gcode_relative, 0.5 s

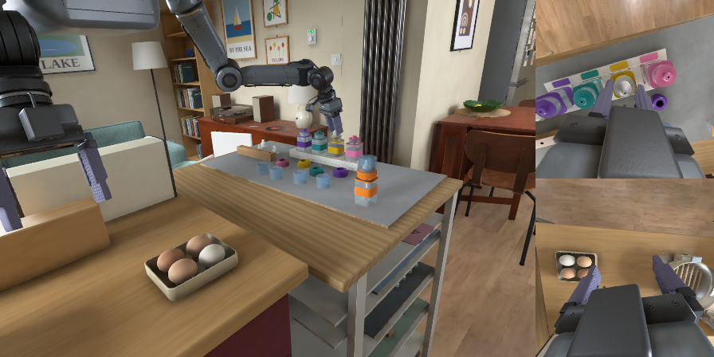R 385 -342 279, 33 -9 -94, -2 -100 9, 94. L 372 658 147, 19 23 -95, 78 -63 0, 40. Base. Camera 805 -491 436, -52 77 -37, 84 53 -7

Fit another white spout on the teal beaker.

T2 G91 G1 X-69.3 Y4.3 Z36.0 A-3.3 B2.4 C-0.1 S45.0
